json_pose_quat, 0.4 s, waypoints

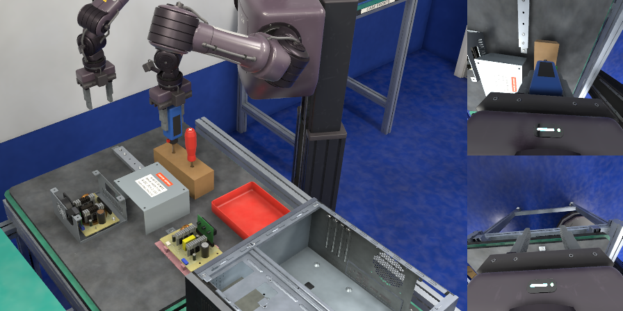R 549 -206 102, 0 0 -100, -87 -50 0, 61. L 335 44 176, 0 1 -100, -83 -55 0, 42. Base. Camera 392 1515 1183, -12 -78 -61, -99 14 2
{"right": {"position": [0.549, -0.206, 0.102], "rotation": [0.001, -0.866, 0.501, 0.001], "gripper": 0.061}, "left": {"position": [0.335, 0.044, 0.176], "rotation": [0.004, -0.881, 0.474, 0.005], "gripper": 0.042}, "base": [0.000, 0.000, 0.000]}

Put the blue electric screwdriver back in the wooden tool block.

{"left": {"position": [0.335, 0.044, 0.165], "rotation": [0.006, -0.881, 0.474, 0.003], "gripper": 0.032}}
